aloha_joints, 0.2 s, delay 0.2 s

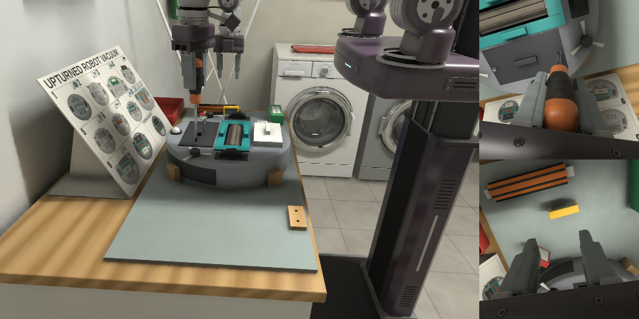R joints 4 24 38 85 0 33 -93, 459 -214 172, 0 0 -100, -100 1 0, 46. L joints -5 30 24 79 0 47 -22, 511 151 237, 1 0 -100, 45 90 0, 30. Torso joints 792. Base. Camera 386 914 436, 2 -89 -46, -100 -4 3
[-0.084, 0.516, 0.422, 1.378, -0.001, 0.818, -0.378, 0.32, 0.063, 0.421, 0.665, 1.478, 0.000, 0.579, -1.619, 0.49, 0.792, 0.000, 0.000, 0.000]

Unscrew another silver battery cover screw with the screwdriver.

[-0.087, 0.529, 0.418, 1.365, 0.000, 0.829, 0.579, 0.22, 0.062, 0.421, 0.664, 1.478, 0.000, 0.581, -1.618, 0.49, 0.792, 0.000, 0.000, 0.000]
